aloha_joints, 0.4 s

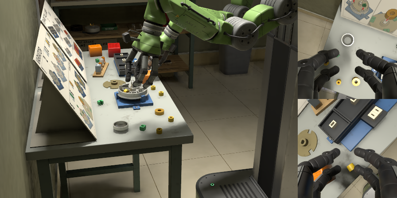R joints -27 -40 53 93 126 99 -47, 451 -121 51, 52 -18 -84, -67 -69 -27, 24, tips 18 -20 147, 18 20 147, -18 20 147, -18 -21 146. L joints 12 -6 59 69 132 128 -130, 571 311 151, 32 11 -94, 32 -95 0, 30, tips 18 23 147, 18 -23 147, -18 -23 147, -18 23 147. Torso joints 759. Base. Camera 748 1464 605, -17 -90 -40, -98 19 -1
[0.207, -0.100, 1.035, 1.197, 2.300, 2.237, -2.266, 0.24, 0.018, 0.023, 0.147, 0.018, -0.023, 0.147, -0.018, -0.023, 0.147, -0.018, 0.023, 0.147, -0.466, -0.700, 0.927, 1.630, 2.206, 1.725, -0.827, 0.19, 0.018, -0.020, 0.147, 0.018, 0.020, 0.147, -0.018, 0.020, 0.147, -0.018, -0.021, 0.146, 0.759, 0.000, 0.000, 0.000]

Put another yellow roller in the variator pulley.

[0.207, -0.101, 1.036, 1.198, 2.300, 2.238, -2.267, 0.24, 0.018, 0.023, 0.146, 0.018, -0.023, 0.147, -0.018, -0.023, 0.147, -0.018, 0.023, 0.147, -0.352, -0.464, 1.050, 1.315, 2.060, 2.300, -0.663, 0.19, 0.018, -0.020, 0.147, 0.018, 0.020, 0.147, -0.018, 0.020, 0.147, -0.018, -0.020, 0.146, 0.759, 0.000, 0.000, 0.000]
